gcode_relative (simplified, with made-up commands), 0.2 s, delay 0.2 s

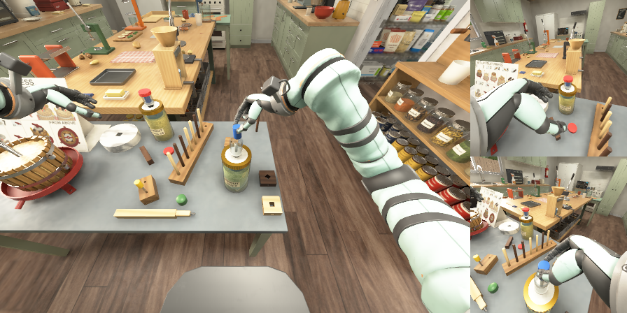R 463 -7 284, -19 58 -79, 97 25 -5, 9, tips 12 25 104, 13 54 105, 6 38 53. L 491 352 316, 41 -49 -77, -77 -64 0, 51, tips 13 -7 104, 20 -71 106, 5 -71 106. Base. Head 0 42. Camera 154 1 540, 63 0 -77, 0 -100 0

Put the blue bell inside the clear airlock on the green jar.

T1 G91 G1 X0.1 Y0.0 Z-0.2 A-0.8 B0.4 C0.0 S0.0
T2 G91 G1 X0.0 Y0.0 Z0.0 A0.0 B0.0 C0.0 S51.7
